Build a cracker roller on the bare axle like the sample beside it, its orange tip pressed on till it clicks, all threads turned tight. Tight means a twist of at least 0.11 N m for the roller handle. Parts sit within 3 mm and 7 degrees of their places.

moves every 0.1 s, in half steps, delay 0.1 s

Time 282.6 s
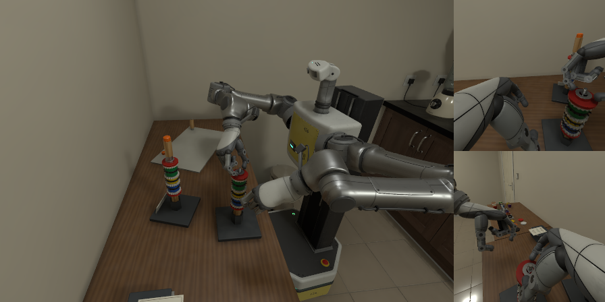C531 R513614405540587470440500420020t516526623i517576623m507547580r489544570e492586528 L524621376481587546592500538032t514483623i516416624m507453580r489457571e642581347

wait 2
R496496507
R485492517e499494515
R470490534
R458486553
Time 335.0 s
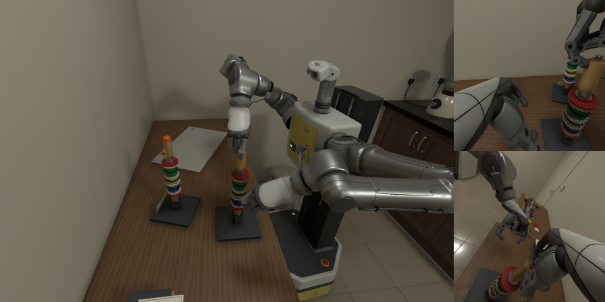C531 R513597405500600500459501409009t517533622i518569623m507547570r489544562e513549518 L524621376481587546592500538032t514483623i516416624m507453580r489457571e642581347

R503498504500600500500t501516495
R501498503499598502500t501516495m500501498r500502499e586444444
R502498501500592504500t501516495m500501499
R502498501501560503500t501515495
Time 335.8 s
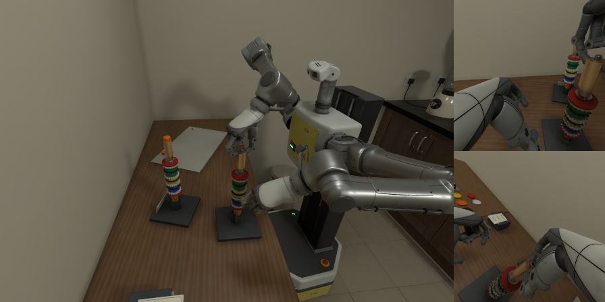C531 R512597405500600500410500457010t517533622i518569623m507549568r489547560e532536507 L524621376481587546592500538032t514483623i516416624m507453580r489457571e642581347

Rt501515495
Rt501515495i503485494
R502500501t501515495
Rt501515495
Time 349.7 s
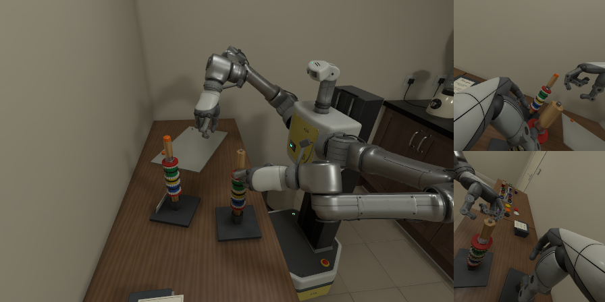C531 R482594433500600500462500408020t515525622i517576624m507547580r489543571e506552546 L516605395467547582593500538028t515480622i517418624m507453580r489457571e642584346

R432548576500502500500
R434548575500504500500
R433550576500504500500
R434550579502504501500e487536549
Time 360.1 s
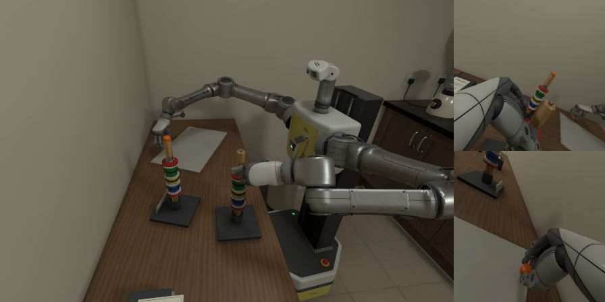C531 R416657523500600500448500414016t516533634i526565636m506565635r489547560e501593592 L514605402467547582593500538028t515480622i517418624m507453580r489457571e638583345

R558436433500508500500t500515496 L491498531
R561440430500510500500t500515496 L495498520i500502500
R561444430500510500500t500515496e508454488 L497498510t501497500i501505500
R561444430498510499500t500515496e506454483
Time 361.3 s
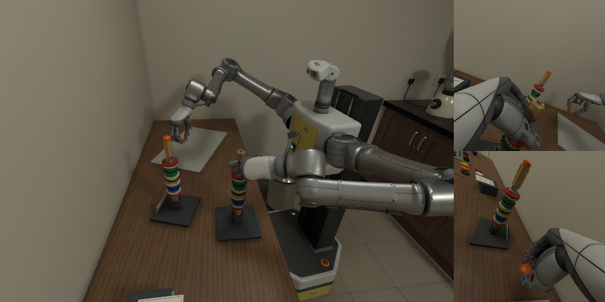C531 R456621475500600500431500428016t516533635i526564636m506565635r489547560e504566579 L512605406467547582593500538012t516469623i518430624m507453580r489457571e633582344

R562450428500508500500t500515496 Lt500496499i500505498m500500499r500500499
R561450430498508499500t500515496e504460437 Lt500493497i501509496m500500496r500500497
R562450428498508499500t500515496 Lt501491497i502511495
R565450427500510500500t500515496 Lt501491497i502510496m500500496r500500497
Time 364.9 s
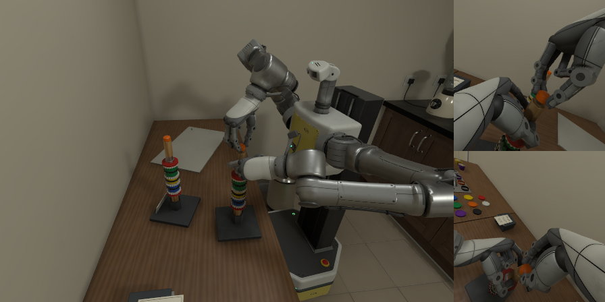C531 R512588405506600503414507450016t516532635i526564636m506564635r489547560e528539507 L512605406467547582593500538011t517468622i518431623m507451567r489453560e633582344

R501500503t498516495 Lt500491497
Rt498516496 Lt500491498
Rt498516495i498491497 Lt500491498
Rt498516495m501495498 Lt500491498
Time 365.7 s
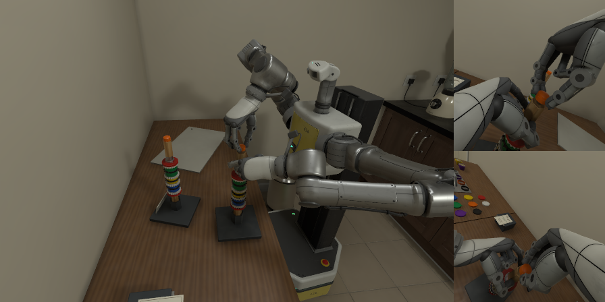C531 R512589405506600503414507450017t515531635i526564635m507565635r489547560e528539507 L512605406467547582593500538011t517468622i518431623m507451567r489453560e633582344

Rm499501500 Lt500491497
Rt500500499i500501500m500501500 Lt500491497
Rt500499500i500501500m500502500 Lt500491498
Rt499496500i500505500m500506500 Lt500491498
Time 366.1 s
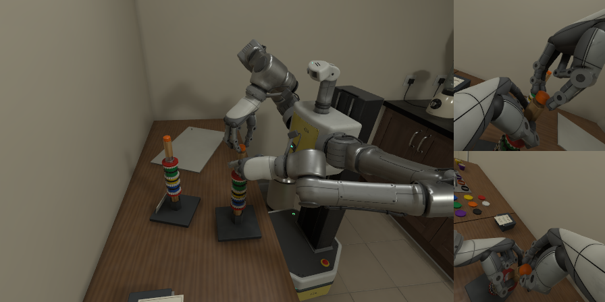C531 R512589405506600503414507450020t515530635i526566636m506566635r489547560e528539507 L512605406467547582593500538011t517468622i518431623m507451567r489453560e633582344

Rt499496500i500508500m500507500r500498505 Lt500491498
Rt500498500r500497507 Lt500491497
R503498504t500501500r500497507 Lt500491497
Ri499501500r500499506 Lt500491497
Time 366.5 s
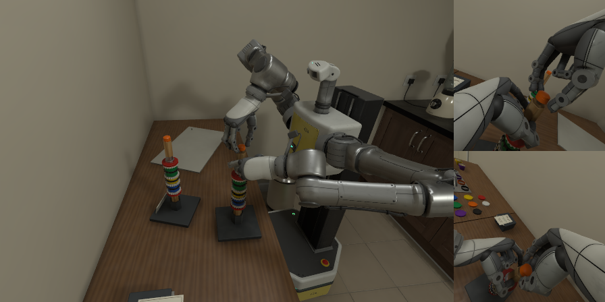C531 R512589405506600503414507450031t515527635i526573636m506573635r489544567e528539507 L512605406467547582593500538011t517468622i518431623m507451567r489453560e633582344

Lt500491497
R501494503 Lt500491497
R501488503r500500501 Lt500491497
R503482504499500502500 Lt500491498
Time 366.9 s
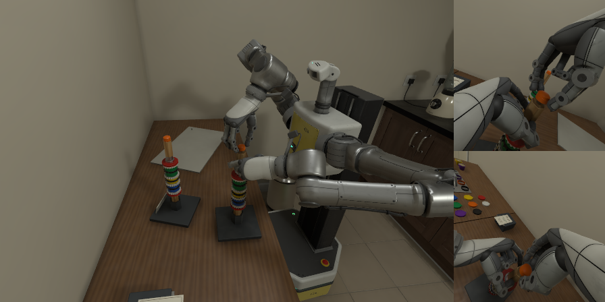C531 R512587405506600503414507450030t515528635i525574636m506573635r489544571e528539507 L512605406467547582593500538011t517468622i518431623m507451567r489453560e633582344

R504480504497500505500 Lt500491498
R505480503496500509500 Lt500491498
R505486503496500509500 Lt500491497
R505492503496500507500 Lt500491497
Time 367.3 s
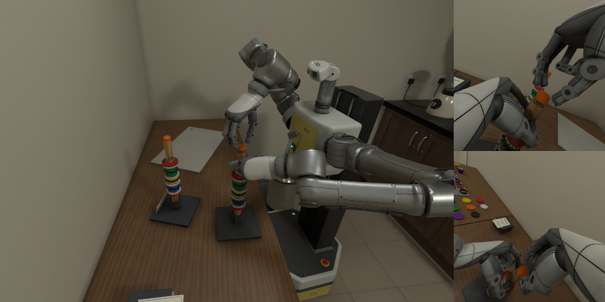C531 R512584405501600501413502450030t515528635i525574636m506573635r489544571e530537508 L512605406467547582593500538011t517468622i518431623m507451567r489453560e633582344

R503498504 Lt500491497
Lt500491497
Lt500491497
Rt501506500i500496500m501497500 Lt500491498
Rt501507500i500494500m501495500 Lt500491498
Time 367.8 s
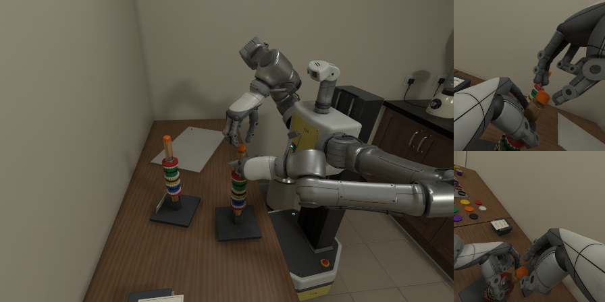C531 R512584405500600500413500450029t515528635i525574636m506573635r489544571e530537509 L512605406467547582593500538011t517468622i518431623m507451567r489453560e633582344

Rt501507500i500494500m500495500 Lt500491498
Rt501506500i500494500m500495500 Lt500491497
Rt501506500i500494500m500495500 Lt500491497
Rt501506500i500494500m500495500 Lt500491497
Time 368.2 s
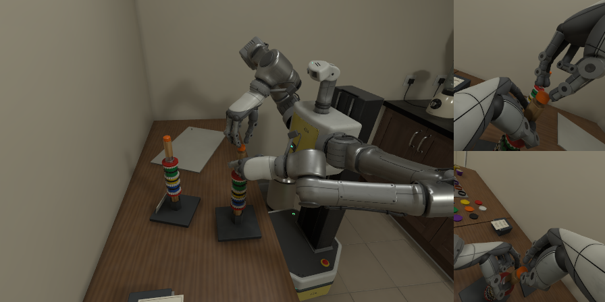C531 R512584405500600500413500450012t516537635i525565636m507566635r489544571e530537509 L512605406467547582593500538011t517468622i518431623m507451567r489453560e633582344

Rt501506500i500494500m500495500 Lt500491497
Rt501506500i500494500m500495500 Lt500491497
Rt501505500i500493500m500495500 Lt500491498
Rm500495500 Lt500491498
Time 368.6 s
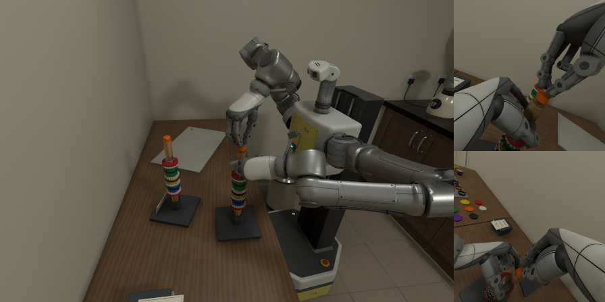C531 R512584405500600500413500450000t517544635i526558636m507559636r489544571e530537509 L512605406467547582593500538011t517468622i518431623m507451567r489453560e633582344

Rt501504499i500497499m500498500 Lt500491498
Rt501506498i499496498m500498499r500500499 Lt500491497
Rt501505498r500500498 Lt500491497
Rt500503499i499497499 Lt500491497
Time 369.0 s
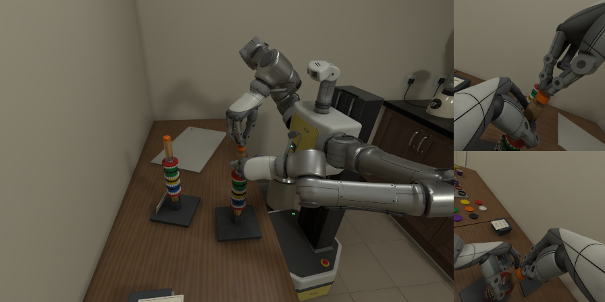C531 R512584405500600500413500450000t518546635i526556636m507557635r489544570e530537509 L512605406467547582593500538011t517468622i518431623m507451567r489453560e633582344

Rt500504499r500500498 Lt500491497
Lt500491497
Rr500501498 Lt500491498
Rt500503499r500500499 Lt500491498
Lt500491498
Rr500500501 Lt500491497
Lt500491497
Rt500504499 Lt500491497
Lt500491497
Lt500491497
Lt500491498
Rt500503499 Lt500491498
Lt500491498
Lt500491497
Lt500491497
Lt500491497
Lt500491497
Lt500491497
Lt500491498
Lt500491498
Lt500491498
Lt500491497
Lt500491497
Lt500491497
Lt500491497
Lt500491497
Lt500491498
Lt500491498
Lt500491498
Lt500491497
Lt500491497
Lt500491497
Lt500491497
Lt500491497
Lt500491498
Lt500491498
Lt500491497
Lt500489496i502512496
R500502504 Lt500487496i502513495
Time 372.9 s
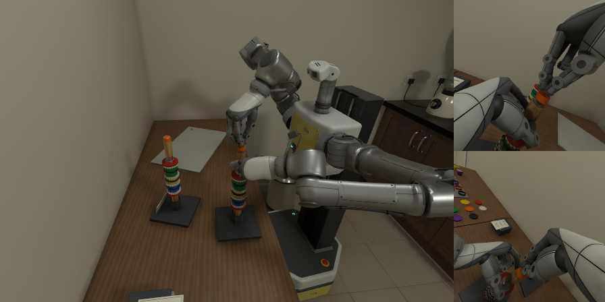C531 R512584405500600500413500450000t518546635i526556636m507556635r489544568e530537509 L512605406467547582593500538011t517468622i518432623m507451567r489453560e633582344

R500504504 Lt500487496
R501504503 Lt500487496
R502504501t501506498i499495498m500499499 Lt500487496
R502508501r500500499 Lt500487496
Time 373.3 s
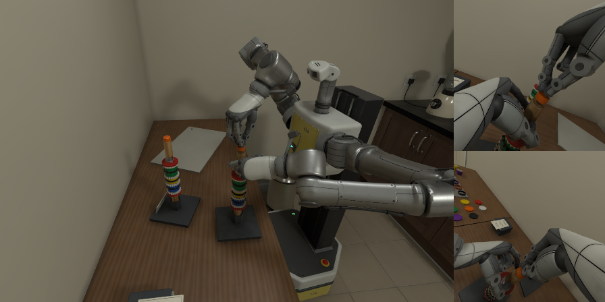C531 R512585405500600500413500450000t518546635i526556636m507556635r489544568e529537509 L512605406467547582593500538011t517468622i518432623m507451567r489453560e633582344

R501510503i499496499r500500498 Lt500487496
R501514503t501509497i499495498m499498499 Lt500487496
R499516502t501510497 Lt500487496i502514494
R497518501t501510497 Lt500488496
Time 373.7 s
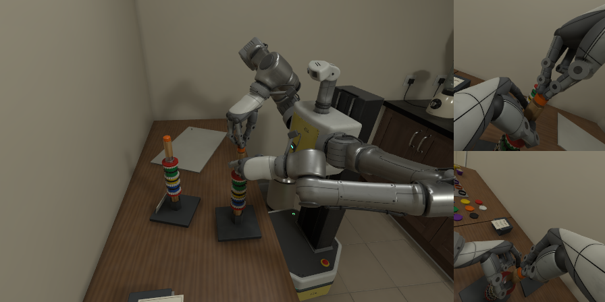C531 R512586405500600500413500450000t518545635i526555635m506555634r489544566e529537509 L512605406467547582593500538010t517468622i518431624m507451567r489453560e633582344

R497522501t501510497 Lt500488496
R497524501t501510497i498496499 Lt500488496
R497522501t501510497 Lt500488496
Rt501510497 L503498504t500488496
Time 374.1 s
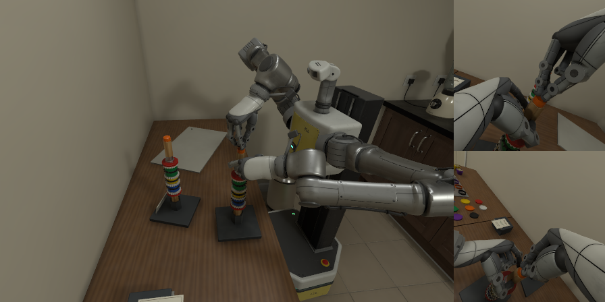C531 R512587405500600500413500450000t518546635i526555636m506555634r489544566e528538509 L512605406467547582593500538010t517467622i518431624m507451567r489453560e633582344

Rt501510497 Lt500488496
R497524501t501510497 Lt500488496
Rt501510497 Lt500488496
R497522501t501510497i499495498 Lt500488496
R497516501t501509497e502500496 Lt499488496
R499508502 Lt500492497i502510496
R501502503t501510497 Lt500498499i501503499
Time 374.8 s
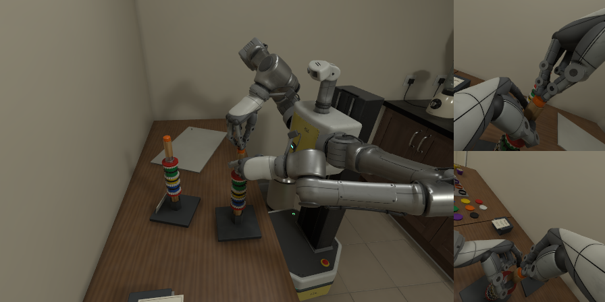C531 R512587405500600500413500450000t518546635i526555636m506555634r489544566e529537508 L512605406467547582593500538010t517467622i518431624m507451567r489453560e633582344

R503492504t501509497i499496499 Lt500501500i500499500
R503480504t500500499i500503500m501506501r500500501
R502466505t497485500i501514501m501517502r500499504
R500458513t496477500i500516499m500519501r500499505 Lt500501500i500499500
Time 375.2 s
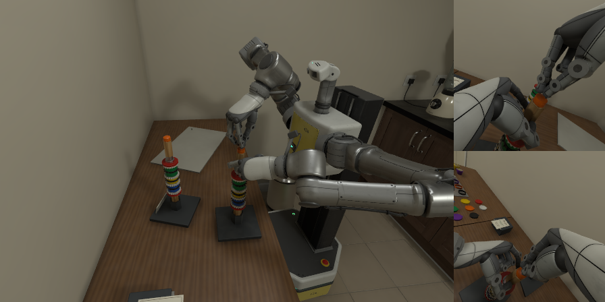C531 R512584405500600500413500450001t517544634i526559636m507562635r489544568e530536509 L512605406467547582593500538013t516469622i518429624m507451567r489453560e633582344

R497456528t497479500i500519500m500517501 L504498502t499503500i499497500
R493458550i499512499m500509500 L505498494t499508500i499492500m500501504r500502504
R489462573e491480563 L510496485t499510500i499490499m500501506r500501505
R489470586e490480575 L515496469m500500506r500501506
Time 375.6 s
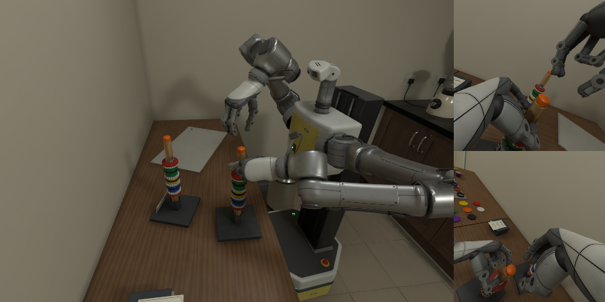C531 R510576414500600500413500450039t514523634i526578635m507578635r489543571e529533518 L513605404467547582593500538023t515476622i517422624m507452571r489455563e635582344

R488478588e487488576 L521492461m500500507r500501506
R488486579e486494569 L518478473m500500506r500501505
R490490566e490498557 L517462493m500501505r500501504
R491494549e492500539 L535452506r500501502
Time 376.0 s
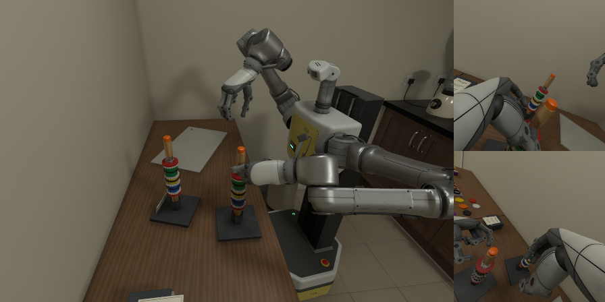C531 R507572432500600500413500450040t514523634i526578635m507579635r489543571e527531534 L517600398467547582593500538029t515480622i517418623m507453579r489456570e641583346

R497496534e495500524 L560456505
L574480490
L570504470
R502500501 L552518454e552530521
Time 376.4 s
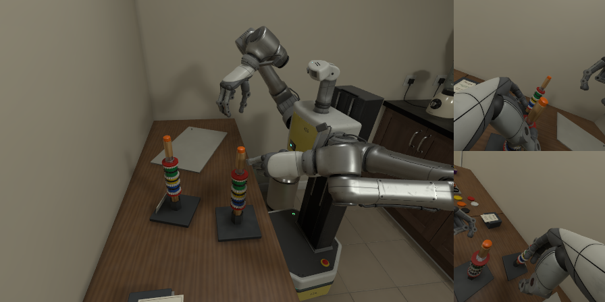C531 R508572435500600500413500450040t514523634i526578635m507579635r489543571e526530538 L530597395466547581592500538029t515480622i517418623m507453580r489456571e656585352

L529518450e530536508
L513514460e512530499
L506508474e504518497
L504502488
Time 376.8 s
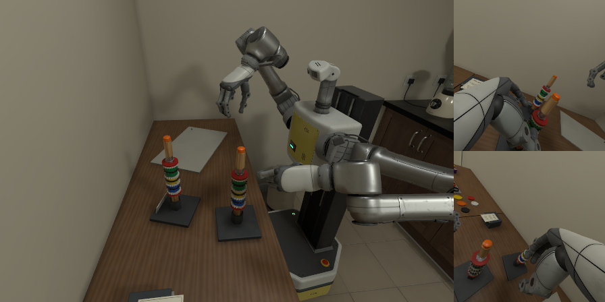C531 R507572434500600500413500450040t514523634i526578635m507579635r489543571e526530538 L534600386467547582593500538029t515480622i517418623m507453580r489456571e660591353

L503500499500500500500
hold
R501498503
hold
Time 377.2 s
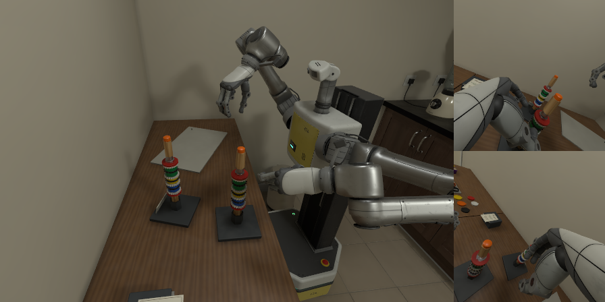C531 R507572435500600500413500450040t514523634i526578635m507579635r489543571e526530538 L534600386467547582593500538029t515480622i517418623m507453580r489456571e660591353

hold
hold
hold
hold
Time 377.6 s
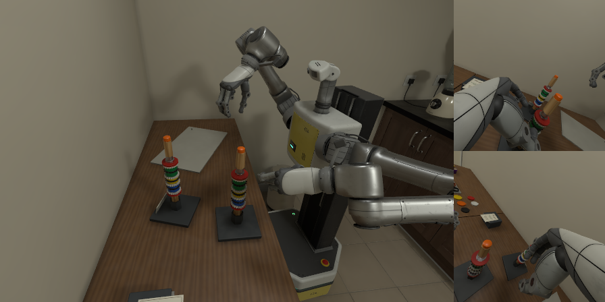C531 R507572435500600500413500450040t514523634i526578635m507579635r489543571e526530538 L534600386467547582593500538029t515480622i517418623m507453580r489456571e660591353

hold
hold
hold
hold
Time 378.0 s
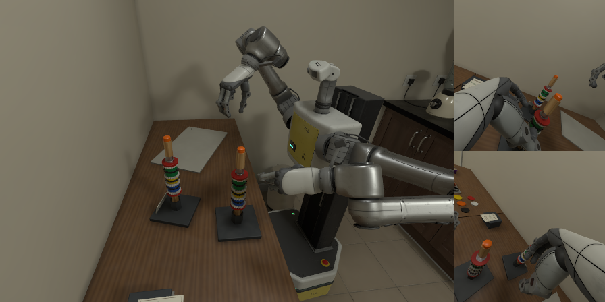C531 R507572435500600500413500450040t514523634i526578635m507579635r489543571e526530538 L534600386467547582593500538029t515480622i517418623m507453580r489456571e660591353

done
